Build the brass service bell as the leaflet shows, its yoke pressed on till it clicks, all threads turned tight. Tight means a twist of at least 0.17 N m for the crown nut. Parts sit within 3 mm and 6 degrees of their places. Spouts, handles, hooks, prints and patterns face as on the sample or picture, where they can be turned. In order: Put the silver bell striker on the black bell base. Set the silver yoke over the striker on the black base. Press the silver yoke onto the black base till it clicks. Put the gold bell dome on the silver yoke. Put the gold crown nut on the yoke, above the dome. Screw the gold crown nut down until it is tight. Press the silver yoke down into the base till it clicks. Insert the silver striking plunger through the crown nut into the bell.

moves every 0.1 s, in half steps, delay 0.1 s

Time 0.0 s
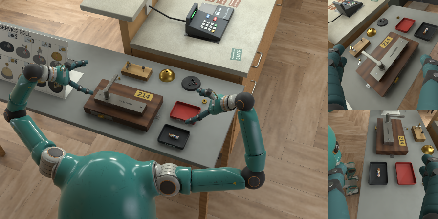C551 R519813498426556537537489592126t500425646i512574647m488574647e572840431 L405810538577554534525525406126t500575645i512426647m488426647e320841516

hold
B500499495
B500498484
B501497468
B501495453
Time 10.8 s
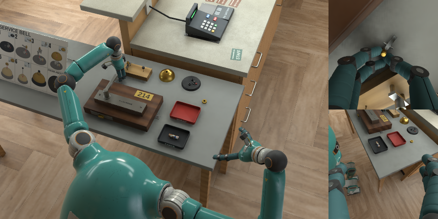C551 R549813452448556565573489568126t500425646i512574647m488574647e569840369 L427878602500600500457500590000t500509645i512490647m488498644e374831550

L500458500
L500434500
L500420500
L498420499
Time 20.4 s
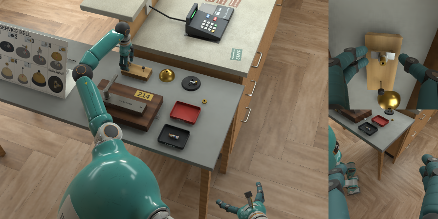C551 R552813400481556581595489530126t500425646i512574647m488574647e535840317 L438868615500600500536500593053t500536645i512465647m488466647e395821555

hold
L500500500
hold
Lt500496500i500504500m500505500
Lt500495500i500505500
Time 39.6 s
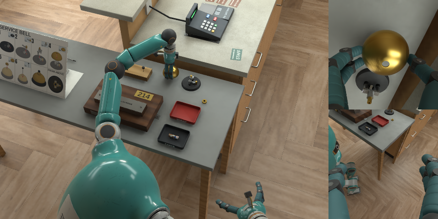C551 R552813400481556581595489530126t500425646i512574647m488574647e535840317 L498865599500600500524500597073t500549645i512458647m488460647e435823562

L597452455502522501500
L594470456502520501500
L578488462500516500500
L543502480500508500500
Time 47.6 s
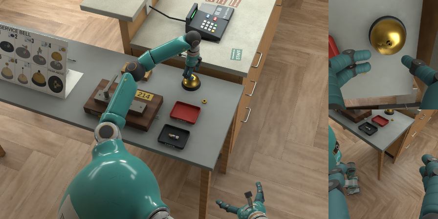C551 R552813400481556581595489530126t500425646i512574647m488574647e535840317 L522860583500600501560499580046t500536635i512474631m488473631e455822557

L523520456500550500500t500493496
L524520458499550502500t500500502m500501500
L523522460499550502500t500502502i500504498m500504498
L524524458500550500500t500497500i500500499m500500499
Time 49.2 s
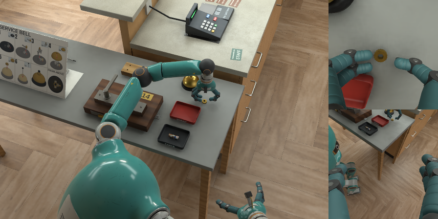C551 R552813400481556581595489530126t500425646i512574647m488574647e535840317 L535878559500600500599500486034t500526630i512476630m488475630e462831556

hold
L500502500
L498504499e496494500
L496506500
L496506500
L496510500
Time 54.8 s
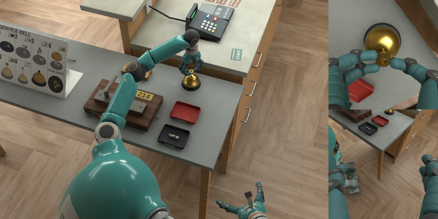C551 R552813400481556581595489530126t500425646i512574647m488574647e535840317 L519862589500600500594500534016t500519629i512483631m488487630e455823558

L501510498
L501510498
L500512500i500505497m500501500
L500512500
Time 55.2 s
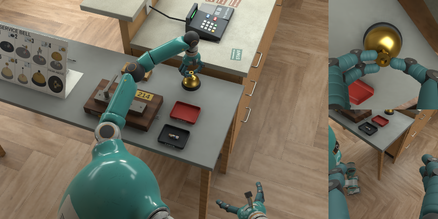C551 R552813400481556581595489530126t500425646i512574647m488574647e535840317 L519864589500600500594500534016t500519629i512483631m488487630e454824559

L500512500
L500510500
L500506500
L500502500
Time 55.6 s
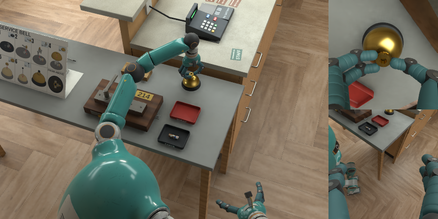C551 R552813400481556581595489530126t500425646i512574647m488574647e535840317 L519866589500600500594500534016t500519629i512484631m488487630e454825559

L500502500
L500504500
L500506500
L500506500
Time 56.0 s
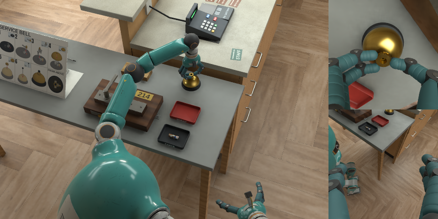C551 R552813400481556581595489530126t500425646i512574647m488574647e535840317 L519867589500600500594500534016t500519629i512484630m488487630e453826559

L500500500
hold
hold
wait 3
Lt500498500
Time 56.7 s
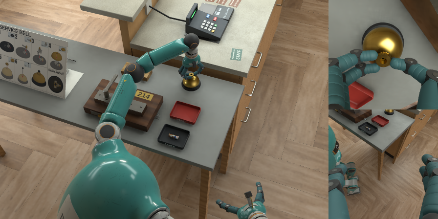C551 R552813400481556581595489530126t500425646i512574647m488574647e535840317 L519867589500600500594500534016t500519629i512484630m488488630e453826559

L498500499t500496499i500506497m500502499
Lt500493497i500508496m500504498
L498502499
L498504499t500493497i500509496m500504498
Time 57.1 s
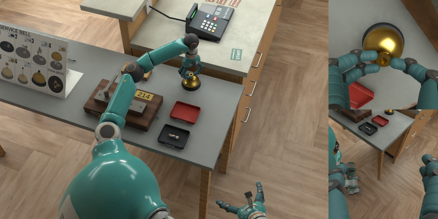C551 R552813400481556581595489530126t500425646i512574647m488574647e535840317 L519867589500600500594500534016t500518629i512484630m488488630e453826559

L499506502
L501508503m500504498
L502508501t500493497m500505498
L500504500i500510495
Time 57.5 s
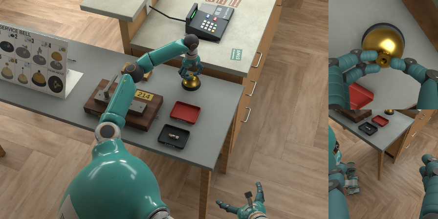C551 R552813400481556581595489530126t500425646i512574647m488574647e535840317 L519868589500600500594500534016t500519630i512484630m488488630e453826559

Lt500491496
Li500511495m500506498
Li500510496m500505498
L500502500500498500500t500496498i500505498m500502499
L500502500500496500500t500501500i500499500m500499500
L500502500500488500500t500502500i500498500m500498500
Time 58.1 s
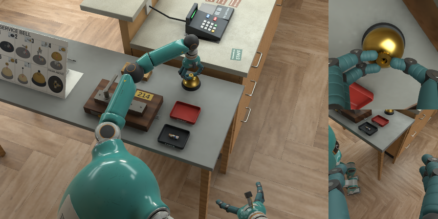C551 R552813400481556581595489530126t500425646i512574647m488574647e535840317 L519868589500600500593500535016t500519630i512484630m488488630e453826559

L500502500500478500500t500503500i500497500m500497500
L500500500498452499500t500504500i500496500m500495500
L500498500498422499500
L499498502500404500500i500499500
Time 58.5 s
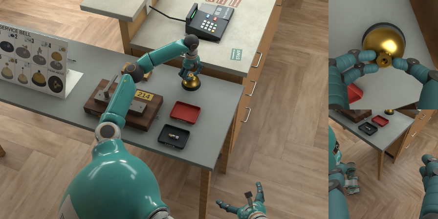C551 R552813400481556581595489530126t500425646i512574647m488574647e535840317 L519868589500600499575500566025t500523630i512480630m488484630e453826559

L500498500500398500500t500499500m500496500
L500498500500398500500m500496501
L500498500498398499500i500499500
L500500500498396499500
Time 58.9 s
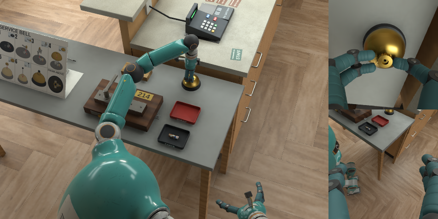C551 R552813400481556581595489530126t500425646i512574647m488574647e535840317 L519868589501600500498500600027t500523630i512479630m488480631e453826559

L500500500497396501500m500499500
L500498500499398502500t500499499
L501498498500398500500
L501498498500398500500t500498499e496492498
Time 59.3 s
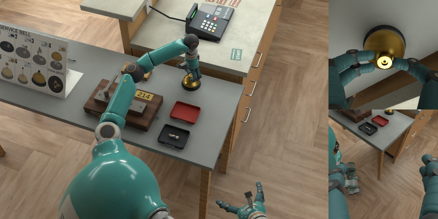C551 R552813400481556581595489530126t500425646i512574647m488574647e535840317 L519868589500600500436500577027t500523629i512479631m488479631e453826559

L500500500498398499500
L500498500498396499500i500501500
L500498500500398500500t500499500
L500500500500428500500
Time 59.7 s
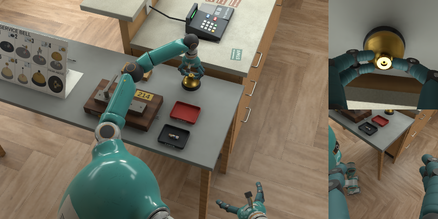C551 R552813400481556581595489530126t500425646i512574647m488574647e535840317 L519867589500600500401500511025t500522629i512479630m488479631e453825559

L500500500500470500500
Lt500501500
hold
hold
L500500504
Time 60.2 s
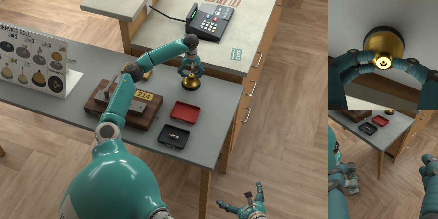C551 R552813400481556581595489530126t500425646i512574647m488574647e535840317 L519867589500600500400500498026t500522629i512479630m488479631e453825559

L497500510
L497500510
hold
hold
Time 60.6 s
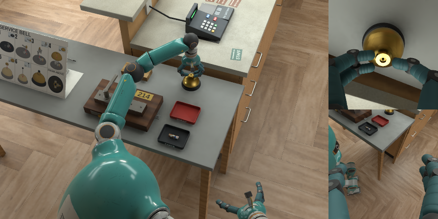C551 R552813400481556581595489530126t500425646i512574647m488574647e535840317 L519867591500600500400500498026t500522629i512479630m488479631e453825559

Lt500498500i500501500m500502500
L500498500500504500500t500495500i500505500m500505500
L500498500500510500500m500505500
L501500498500518500500t500496500i500505500m500505500
L501502498500534500500t500502500i500499500m500505500
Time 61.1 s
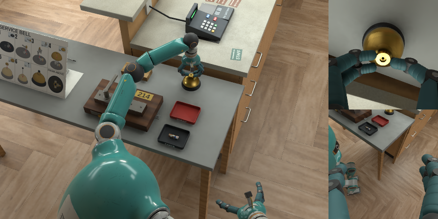C551 R552813400481556581595489530126t500425646i512574647m488574647e535840317 L519867591500600500400500503018t500519629i512483631m488483631e453825559

L502502501500552500500i500499500m500505500
L502502501500578500500m500505500
L503502499502600501500t500499500i500501500m500500499
L502502496502610501500t500496499i500504499m500501499
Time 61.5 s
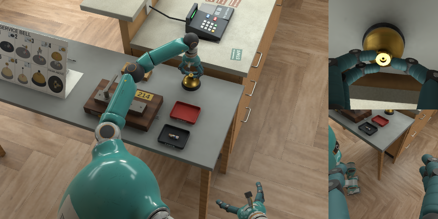C551 R552813400481556581595489530126t500425646i512574647m488574647e535840317 L519867591501600500413501549018t500520629i512482631m488489631e454826559

L501500494502612501500t500493497i500506497m500503498
L500500496500612500500t500492496i500507497m500506497
L500500496500612500500
L499500497502612501500t500492497i500507497
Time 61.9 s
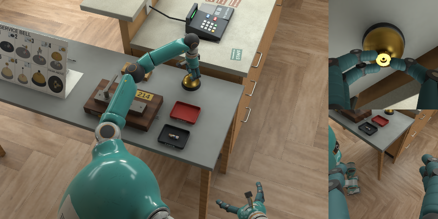C551 R553813400481556581595489530126t500425646i512574647m488574647e535840317 L520867590500600499478501597016t500518629i512483631m488488630e454826559

L499500497502612501500m500506497
L497500496500612500500e496494500
L497500496501612498500
L497500496501612498500
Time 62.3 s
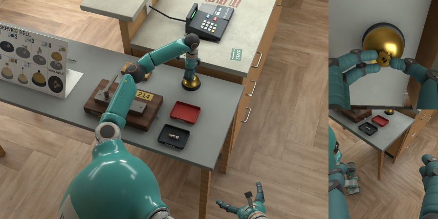C551 R552813400481556581595489530126t500425646i512574647m488574647e535840317 L520867589500600499558500582015t500518629i512483631m488489630e453826559

L496500498502612501500
L496500498502610501500
L496500498500612500500
L496500500500612500500
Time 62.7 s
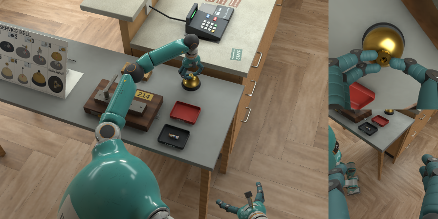C551 R552813400481556581595489530126t500425646i512574647m488574647e535840317 L519867589500600500599500512015t500518629i512483631m488489630e453826559

L497502501503612499500
L497502501501612498500
L497500501500612500500
L499500502502612501500
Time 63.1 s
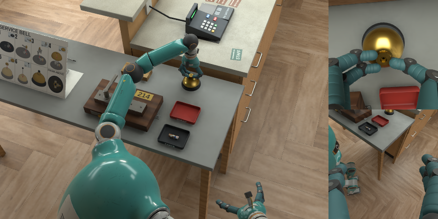C551 R552813400481556581595489530126t500425646i512574647m488574647e535840317 L518867589500600499575499434015t500518629i512483631m488489630e452827560

L498502504503612499500
L498502504501612498500t500495498i500505498m500504498
L499502502500612500500t500495497
L501502503502612501500t500494497i500506497
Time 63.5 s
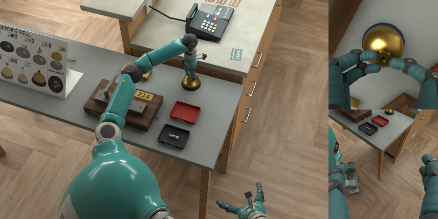C551 R552813400481556581595489530126t500425646i512574647m488574647e535840317 L518867590501600500501500400015t500518629i512483631m488489630e452827560

L501502503502612501500t500493496i500507496m500505497
L504502502500612500500e502492496
L504502502500604500500t500493497i500508496m500506497
L502500501500566500500
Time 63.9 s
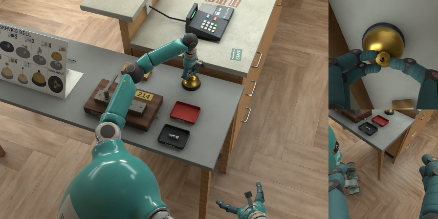C551 R552813400481556581595489530126t500425646i512574647m488574647e535840317 L518867590500600500427500431015t500518629i512483631m488489630e453827559

L501500498500524500500
hold
hold
L500500500
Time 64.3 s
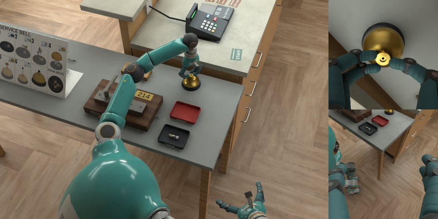C551 R552813400481556581595489530126t500425646i512574647m488574647e535840317 L518867591500600500415500447015t500518629i512483631m488489630e453827559

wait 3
L501500498500496500500t500496498i500505498m500504498
L501500498500490500500t500499500i500501500m500501500
L501500498500474500500t500501500i500499500m500499500
L499502497500452500500t500503500i500497500m500497500
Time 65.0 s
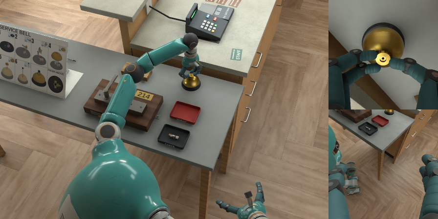C551 R552813400481556581595489530126t500425646i512574647m488574647e535840317 L518867590500600500421500439016t500518629i512482631m488488631e453826559

L499502497500424500500t500504500i500496500m500496500
L499500497500400500500
L499500497498388499500t500501500i500499500
L499500497498386499500i500501500m500499500
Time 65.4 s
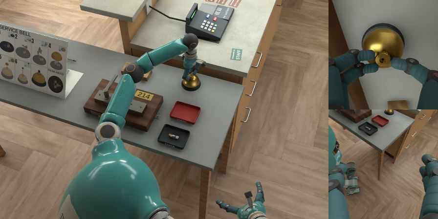C551 R552813400481556581595489530126t500425646i512574647m488574647e535840317 L518867590500600500467500406023t500522629i512479631m488484631e452827560

L499500497498386499500m500496500
L501500498500386500500
L501500498499386502500
L502500496497386501500
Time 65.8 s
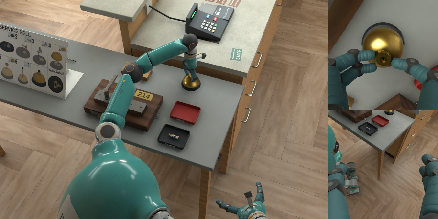C551 R552813400481556581595489530126t500425646i512574647m488574647e535840317 L518867589500600500550500413024t500521629i512480631m488481631e452827560

L504500497498386499500i500500499e496492498
L503500499500386500500
L503498499500386500500
L503500499499386502500
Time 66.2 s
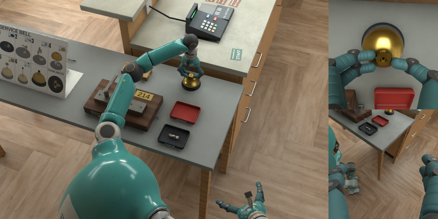C551 R552813400481556581595489530126t500425646i512574647m488574647e535840316 L519867589500600500598500481024t500521629i512480630m488480631e452826560

L504500502498386499500
L504500502498388499500
L501500503500388500500
L501498503499386502500
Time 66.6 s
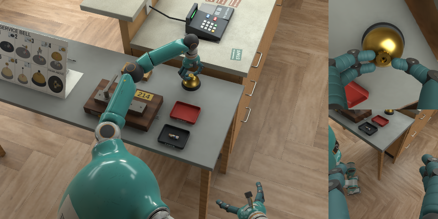C551 R552813400481556581595489530126t500425646i512574647m488574647e535840316 L519867589501600500579500561024t500521629i512480630m488480631e453826559

L501500503497386501500
L501500503498386499500
L501500503500386500500
L501500503500386500500
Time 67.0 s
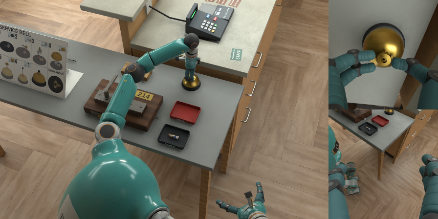C551 R552813400481556581595489530126t500425646i512574647m488574647e535840316 L519867590501600500506500600024t500521629i512480630m488480631e454826559

L501500503500388500500e499492497
L498500504498386499500
L496498503498386499500
L497500501498386499500
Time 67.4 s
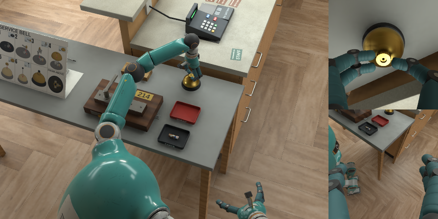C551 R552813400481556581595489530126t500425646i512574647m488574647e535840317 L519867590501600500429500570024t500521629i512480630m488480631e453825559

L497500501497386501500
L497500501497394501500
L497500501500434500500
hold
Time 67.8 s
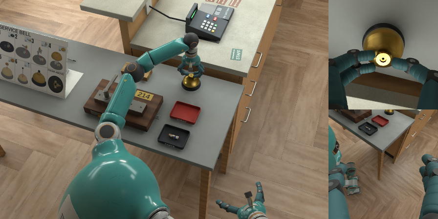C551 R552813400481556581595489530126t500425646i512574647m488574647e535840317 L519867590500600499400500499024t500521629i512480630m488480631e453825559

L500500500500496500500
hold
hold
L500500500500504500500t500496500i500504500m500504500
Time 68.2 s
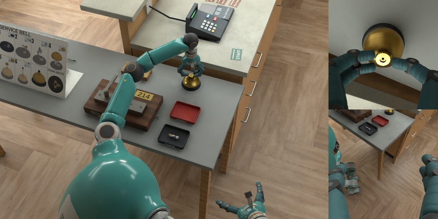C551 R552813400481556581595489530126t500425646i512574647m488574647e535840317 L519867590500600500400500494024t500521629i512480630m488480631e453825559

L500500500500506500500t500495500m500505500
L502502501500510500500i500505500m500505500
L503502499500516500500t500501500i500505500m500505500
L503502499500534500500t500502500i500499500m500505500
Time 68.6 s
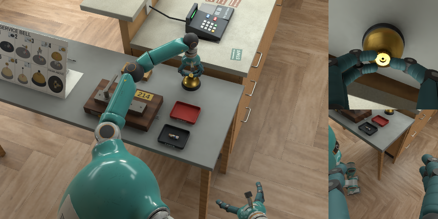C551 R552813400481556581595489530126t500425646i512574647m488574647e535840317 L519867590500600500400500500017t500518629i512483631m488485631e453825559

L502502501500554500500i500499500m500505500
L502502501502578501500t500498499i500502499m500501499
L501502498502600501500t500494498i500505498m500501498
L502502496500610500500t500493497i500506497m500502497
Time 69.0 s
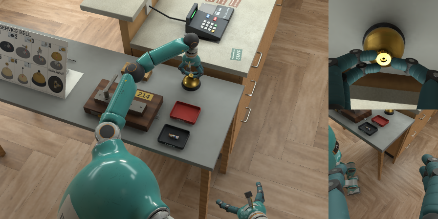C551 R552813400481556581595489530126t500425646i512574647m488574647e535840317 L519867590500600500411500546017t500520629i512483631m488489630e454825559

L502502496500612500500i500507497m500504497
L502502496502612501500t500494497
L502502496503612499500t500493497i500508497m500505498
L500502496501612498500e495494502
